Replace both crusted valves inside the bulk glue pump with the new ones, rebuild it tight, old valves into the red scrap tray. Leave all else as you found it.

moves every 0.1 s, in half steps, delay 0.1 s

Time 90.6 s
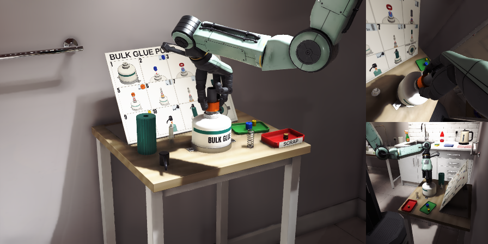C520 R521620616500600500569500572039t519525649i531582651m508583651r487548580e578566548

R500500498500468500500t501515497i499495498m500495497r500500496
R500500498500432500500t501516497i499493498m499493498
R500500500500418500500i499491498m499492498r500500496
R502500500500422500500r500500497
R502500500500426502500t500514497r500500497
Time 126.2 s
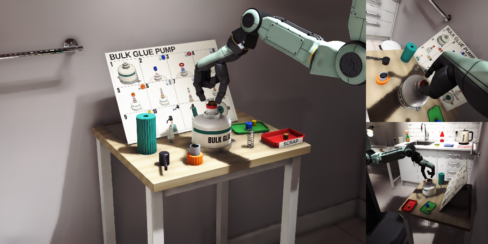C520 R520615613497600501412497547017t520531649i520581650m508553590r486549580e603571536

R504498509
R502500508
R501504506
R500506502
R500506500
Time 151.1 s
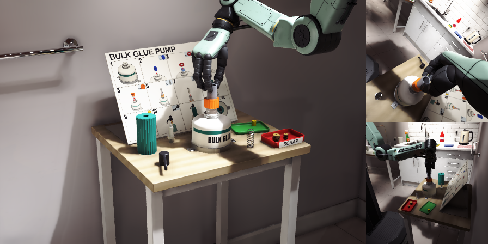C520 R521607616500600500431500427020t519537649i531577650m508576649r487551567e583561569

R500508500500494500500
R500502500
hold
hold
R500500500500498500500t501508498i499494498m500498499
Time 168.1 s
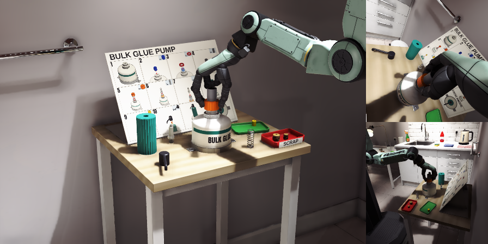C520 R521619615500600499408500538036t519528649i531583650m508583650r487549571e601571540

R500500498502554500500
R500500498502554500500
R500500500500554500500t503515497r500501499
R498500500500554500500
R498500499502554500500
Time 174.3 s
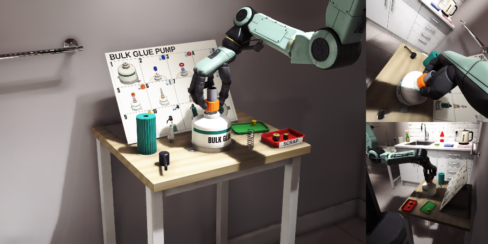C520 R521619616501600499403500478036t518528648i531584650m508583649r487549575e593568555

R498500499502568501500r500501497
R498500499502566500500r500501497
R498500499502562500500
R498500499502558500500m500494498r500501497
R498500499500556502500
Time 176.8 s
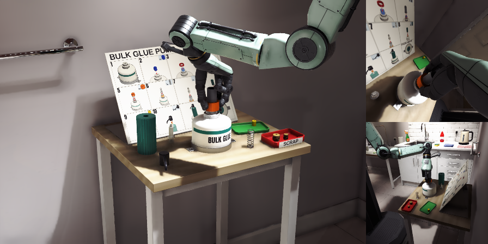C520 R521620615500600500575500566036t519528648i531583650m508583649r487551567e575565549

R497498505500504500500t500499500i500501500m500501500
R497500503500498500500
R497500503500464500500t501500500i500501500m500501500
R498500500500430500500t501499500i500502500m500501500
R501498498500418502500t500496500i500505500m500504500
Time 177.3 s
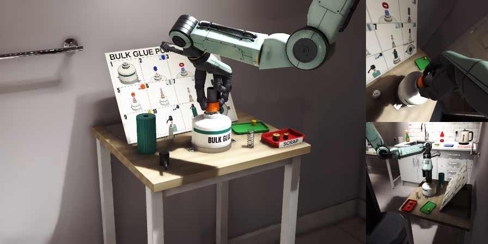C520 R520620616500600499568500573040t519525648i531585650m508585650r487551567e577565548

R504498499500418502500t500496500i500505500m500506500r500498505
R502500500502422501500t500498500r500497508
R500500500502428501500m500502500r500497508
R500500500500432502500r500499506
R500500500500436502500r500500504
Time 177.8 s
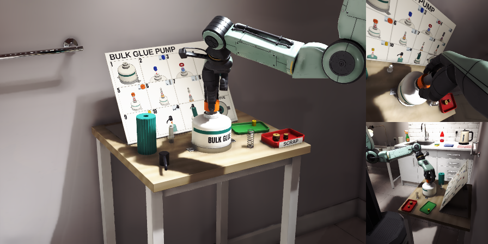C520 R521620615500600500500500600049t519522648i531590650m508591650r487548575e596571538

R500500500500442502500
R500500500500444502500r500500502
R500500500500446500500
R500500502500448500500
R500498502500448502500
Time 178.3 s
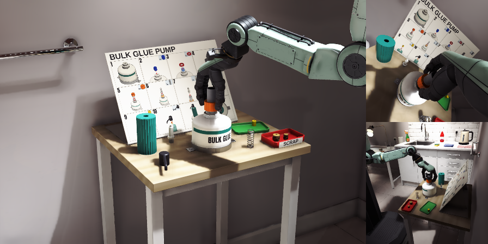C520 R521620615501600500446501584049t519522648i531590650m508591650r487548580e603571534

R500500500500446502500
R500500500500446500500
R502500500500444500500
R500500502500444500500
R500500502500442500500
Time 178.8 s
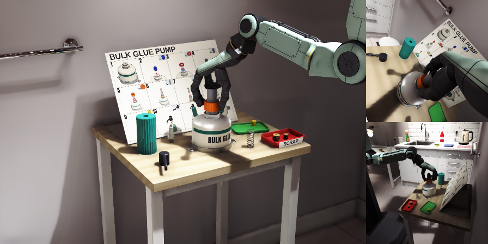C520 R521620615500600500411500545049t519522648i531590650m508591650r487548580e602571538

R500500500498436500500
R500500500498432499500
R500500502500426498500
R500502500500420500500
R500500500498414499500t501502500i500497500m500498500
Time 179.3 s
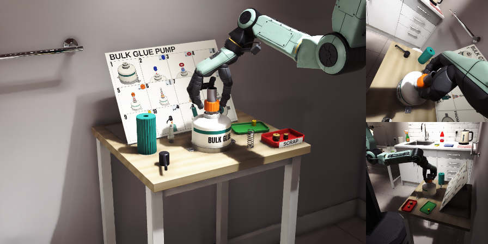C520 R521620615500600501401500483049t519522648i531590650m508591650r487548580e594568552

R500500502498410499500t501505500i500495500m500495500
R500500502500418498500i500495500
R500498500500454498500t500504500i500495500m500495500
Rt500503500i500495500m500495500
R501500498500502498500t500499500i500499500m500495500
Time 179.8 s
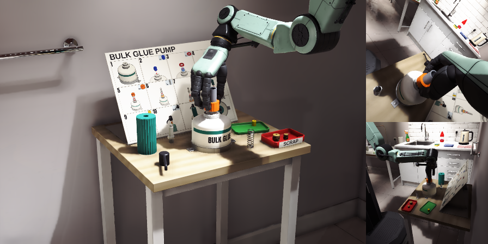C520 R520620616499600500436500423040t520526649i531585650m508586650r487548580e582560570

R501500498500512498500m500495500
R502502500500546500500t500504499i500496499m500499499
R502502501500578500500t501511499i499493499m500497499r500501497
R502500500500586500500t502516497i499492498m500495498r500500496
R501500498502584500500t502516497i499492498m500493498
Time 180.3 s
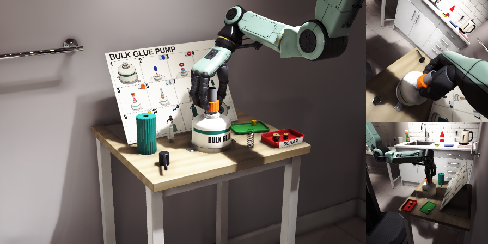C520 R520620616500600500415500447037t519526648i531583650m508583650r487548579e588564563

R501500498502582500500t503516497i499491498m500492498r500500497
R500500498500576502500r500500497
R500500498500570502500t504516497r500500497
R500500498502566500500r500501497
R500500498502562500500r500501497
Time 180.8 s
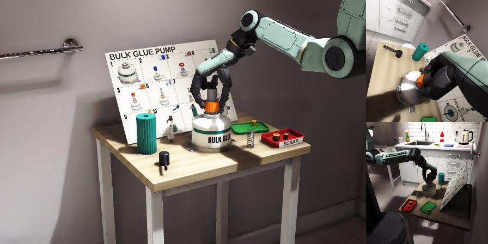C520 R521620616500600499402500519036t518527649i531582650m508582650r487548573e599570544

R500500498502558501500
R500500498500554502500r500501497
R500500498500554500500
R498500499502554500500
R497500497502554500500r500502498
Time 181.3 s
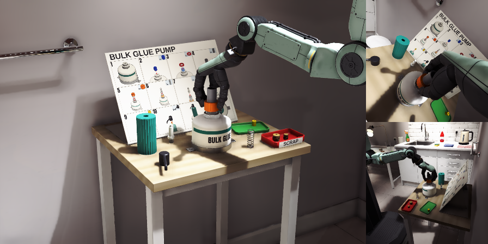C520 R521620616500600499427500568036t519527649i531582650m508582650r487550569e603571535

R498500499500554500500
R498500499500554500500
R498500499502558500500
R496500499502560500500
R496500499500560500500
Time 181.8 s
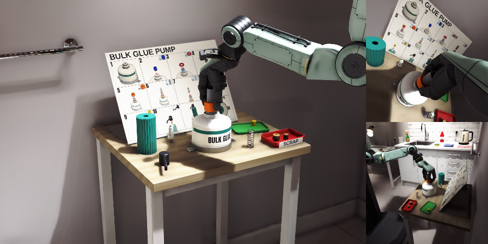C520 R521620616500600500471500596036t518527649i531582650m508582650r487552567e602571535

R496500499500564500500
R496500499500572498500t505516497m500493497
R496500499500576498500
R494500501500582500500
R494500501500586500500
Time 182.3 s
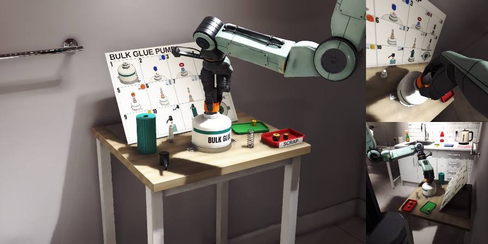C520 R521620615500600500535500594036t519527649i531582650m508582650r487552567e588569542

R494500501500570498500
R494498501500536498500
hold
hold
R500500500
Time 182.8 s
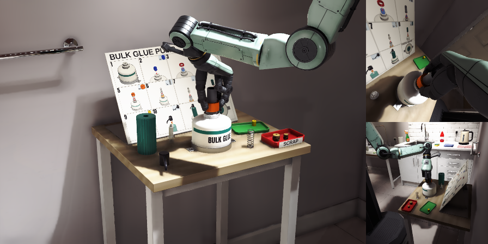C520 R521620615500600500575500566036t519527649i531583650m508582650r487552567e576565549

hold
hold
hold
R500500500
hold
hold
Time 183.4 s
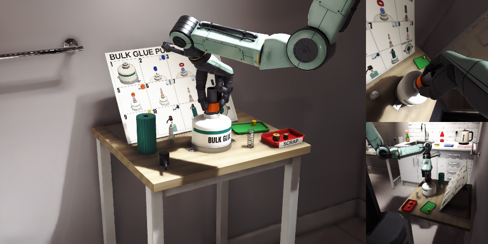C520 R521620615500600500575500566036t520527649i531583650m508581649r487552567e576565549

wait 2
R497500503500502500500t502509499i499496499m500497499
R495500503500504500500t499500500i500499500m500499500
R495500503500504500500t500499500i500501500m500501500
R495500503500496500500
R497500503500464500500t502499500i500501500m500501500
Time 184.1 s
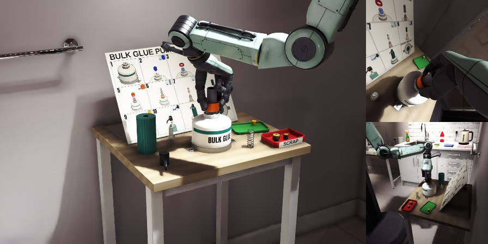C520 R521620615500600500576500565039t519525649i531584650m508583650r487552567e575564549

R500500500500430500500i500501500
R501500498500418500500t501495500i500505500m500504500r500500501
R501500498500418502500t500496500i500506500m500507499r500498505
R500500500502424501500t499498500r500498506
R500500502502430501500m500503500r500499506
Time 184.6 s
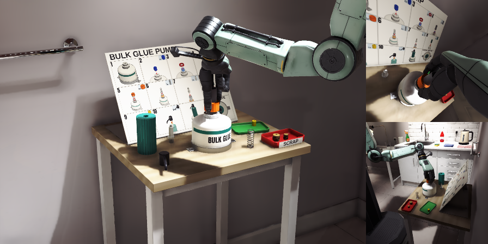C520 R521620615500600499520501598049t520521649i531589650m508590650r487551570e590569541

R500500500500432502500m500500501r500499506
R502500500500436502500r500499506
R502500500500442502500m500499500r500499504
R500502500500446502500r500499502
R500502500500446500500
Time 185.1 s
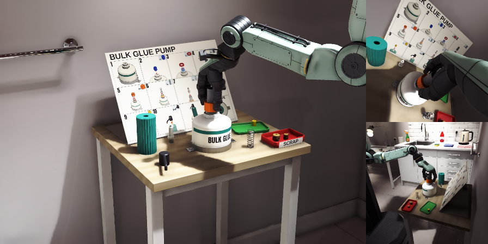C520 R521620616500600500459500591050t520521649i531591650m508591650r487549579e602571535

R500500500500446500500r500500501
R500500500499448502500
R502500500498448500500
R500500502500446500500
R500500502500444500500
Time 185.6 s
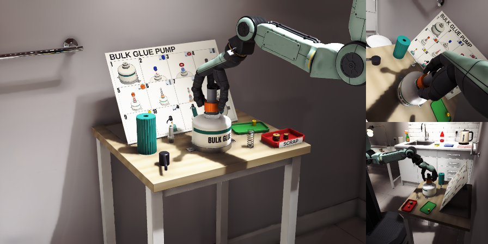C520 R521620615500600500419500559050t520521649i531591650m508590650r487549580e603571535

R500500500500444500500
R500500500500442500500
R502502500498436500500
R502500501498432499500
R500500502500428498500
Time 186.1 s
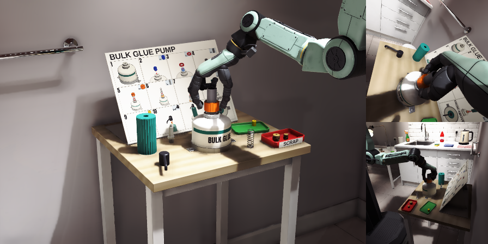C520 R521620615500600500400500504050t520522649i531591650m508590650r487549580e598570545

R500500500500422500500
R500500500498416499500t500503500i500497500m500498500
R500500500498412499500t500505500i500494500m500495500
R500500502500418498500t500505500i500494500m500495500
R500500500500450498500t500505500i500494500m500495500
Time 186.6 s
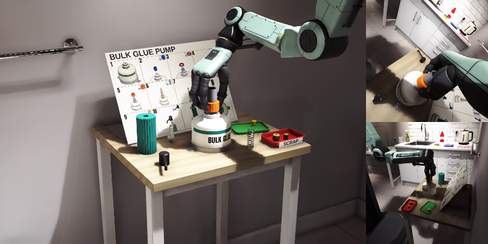C520 R521620616499600500426499432043t520525649i531586650m508587650r487549580e587563565

Rt500505500i500498500m500495500
R501498498500500498500t499500500m500495500
R502500500500510498500m500495500
R500502500500542498500t501512497i499492498m500495498r500500498
R500502500500576500500t503525494i498487497m500491496r500500496
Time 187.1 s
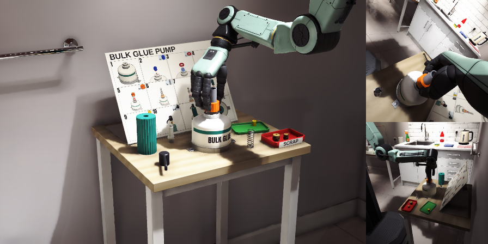C520 R520620616500600500431500428038t519526649i531584650m508582651r487549580e583561570

R502500500500588500500t504533490i498483495m499487494
R502500500500586500500i498484496r500500496
R502500500502582501500m500487495r500500497
R500498498502576501500m500487495r500500497
R500498498502570500500r500501497
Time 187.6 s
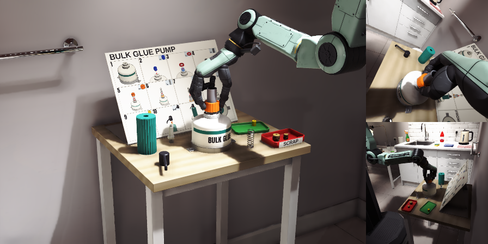C520 R521620616500600500400500498034t518528648i531583650m508581649r487549574e595569551

R500498498502566500500
R500498498502562501500t506531491r500501497
R500498498500558502500
R498498499500556500500r500501497
R498498499502556500500
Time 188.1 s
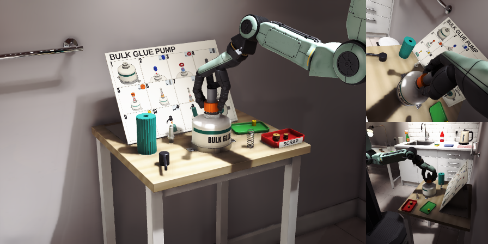C520 R521620616500600499417500555034t519528649i531583650m508581649r487550570e602571537

R498498499502556500500
R498498499502554500500
R498498499502554500500
R498498499500556500500
R496498499500556500500
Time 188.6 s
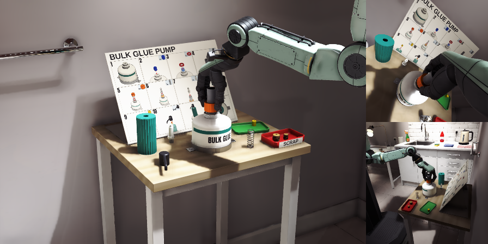C520 R521620616500600500456500590034t519528649i531583650m508581649r487551568e603571534

R496498499502556500500
R496498499502550500500
R496498501500528500500
hold
Rt508532490r500501499
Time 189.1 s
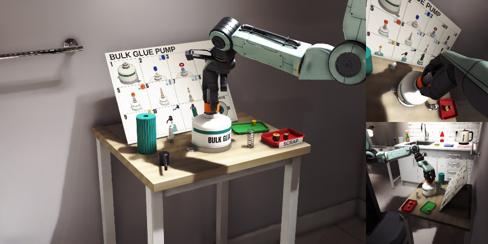C520 R521621615500600500493500600034t518528648i531583650m508581649r487551568e598571537

hold
R496498501500504500500
R496498501500516500500
R496498501500526500500
R496498501502530500500
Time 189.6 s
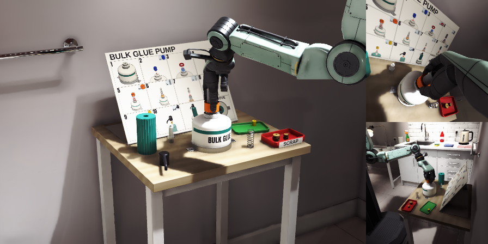C520 R521621615500600500501500600034t518528648i531583650m508581649r487552567e597571537

R496498501502530500500
R496498501500528500500
R496498501500530500500t510531491i497483496m499486495
R496498501500530498500
R498498500500530498500
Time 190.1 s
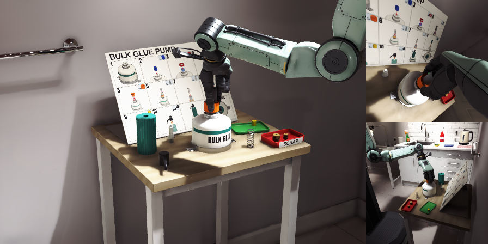C520 R521621615500600500528500596034t516529648i531582650m508582650r487552567e591570540

R498498500500530500500t512532490i497484495
R499498502500530500500
R499498502500532500500
R498498500500530500500t516532490m499485494
R498498500500522500500
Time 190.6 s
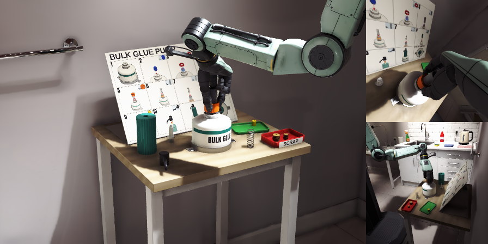C520 R521621615500600500552500585034t512529648i531581650m508582650r487552567e584568544

R499498502500516500500t519532491
R499498502498514500500
R497498503498514500500t521532490i497484495
R497498503500514500500
R497498503500514500500
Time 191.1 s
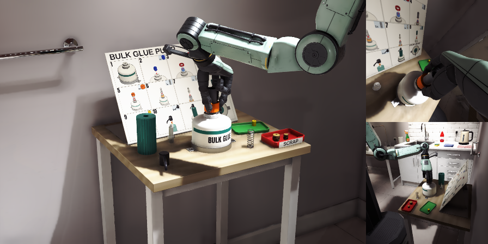C520 R521621615500600500561500579032t512530648i532581650m507581649r487552567e581567546

R497498503500514500500t523532490
R497498503500514500500
R497498503500514500500
R500500500500498500500
Ri495483495m500488496
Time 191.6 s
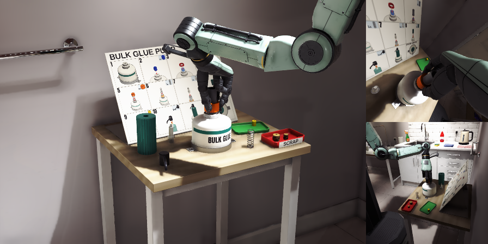C520 R521621615500600500566500575032t511530648i533582650m507580649r487552567e579566547

hold
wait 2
R495500503t514520496i497489498m500493498
R493500506500508500500t503503500i500498500m500499500
Rt500499500i500501500m500501500
R493502504500508502500
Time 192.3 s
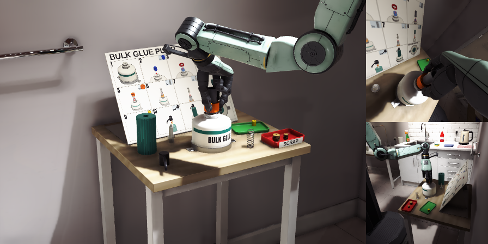C520 R521621615500600500564500576033t511529648i532582650m507580649r487552567e579566547

Rt503500500i500501500
R496500501500498500500t503500500i500501500m500500499
R498500500500466500500t502497500i500504500m500503500
R498500500500432500500t505493500i499507500m501508500r500498505
R500498500500422500500t507493500m501509500r500498506
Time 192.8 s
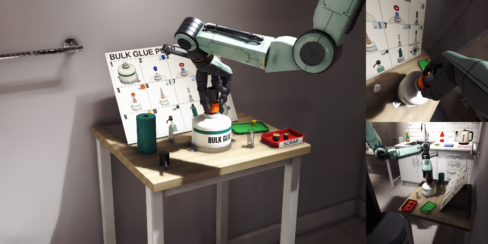C520 R520621616500600500558500581040t512525648i532585650m507584649r487552567e581567546

R502498500500422502500t505497500m501505500r500499506
R502500500500424502500t502501501m501500501r500499507
R502502500500432502500r500499506
R500500500500438502500t501502500i500499500m500499500
R500500500500440502500r500500502
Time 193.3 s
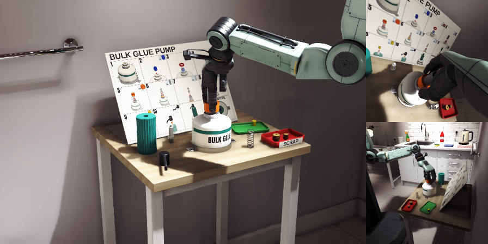C520 R520621616500600499496501600051t519521649i531591650m508591650r487549576e598571537

R502500500500444502500
R502500500500448502500
R502502500500448500500
R500500502500448500500t500501500i500497500m500498500
R500500502500448502500t500504500i500494500m500495500
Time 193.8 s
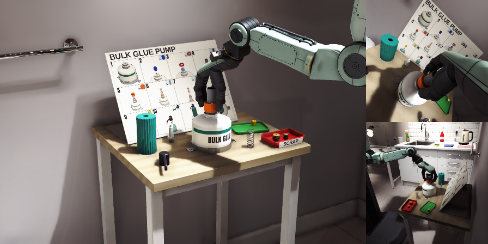C520 R521621615500600500440500580049t519522648i531590650m508591650r487549579e604571534

R500500500500448502500i500494500
R500500500500446500500t500504500i500494500m500495500
R500500500500458500500t500499500i500494500m500495500
R500500502500482500500i500494500m500495500
Ri499499499m500495500
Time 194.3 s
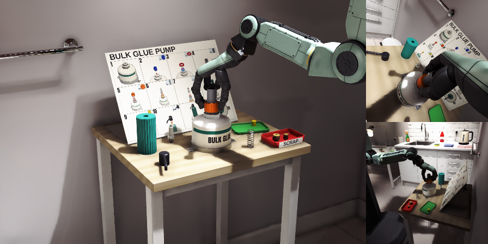C520 R520621615499600500410499543039t520524649i531582650m508583650r487549579e602571538

R502500500500502498500t499502500i499497499m501500500
Rt500513498i499493498m500497498r500500499
R502500500500502500500t501524495i499487497m499491496r500500496
Rt502531492i498482495m499486495
Rr500500496
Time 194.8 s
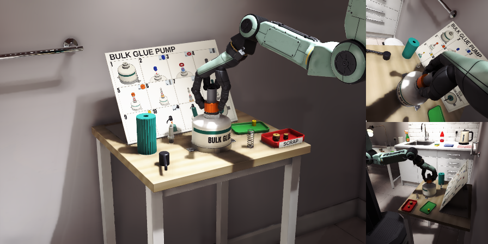C520 R520621616500600500410500543036t520526648i531581650m508581649r487549578e601571539

Rt502530492i497482495m499486495r500500497
R500500500500506500500r500500497
R500500500500516500500r500501497
R502500501500524500500
R502500501500528500500t505530491m500486495r500501497
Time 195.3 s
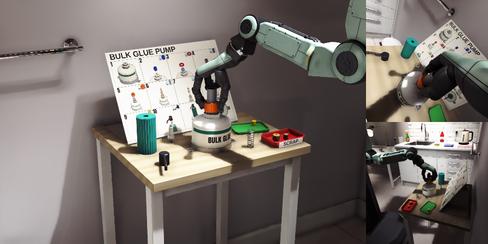C520 R520621615500600500412500548035t518526649i531579650m507581649r487549572e602571538

R502500501500530500500
R502500501500530500500t509530492r500501497
R503500503500530500500
R503500503502530500500t513530492m499484494r500501498
R503500503502528500500
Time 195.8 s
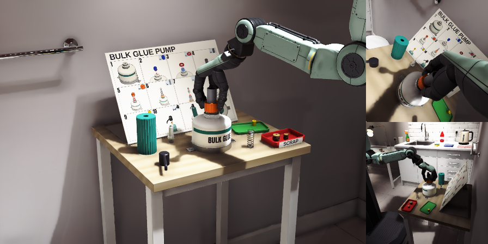C520 R520621615499600499428500569033t512527648i532578650m508581649r487551568e603571535

R503498503500522498500t517530492
R503498503500516498500
R503500503500514500500t519530492
R502500501500498500500
Rt521531491
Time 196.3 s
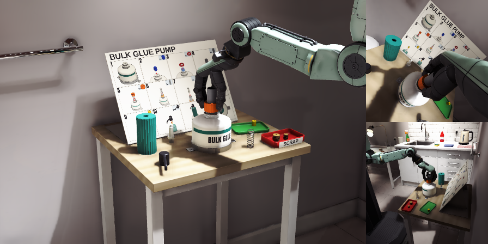C520 R520621615500600500439500579033t510527648i533577650m508581649r487551567e604571534

hold
hold
Rt521531491i496484495
R500500502500504500500t516524495i497488497m500488496
R500500502500492500500t505508499i499496499m500496499
R500500502500482498500t498500500i500501500m499500500
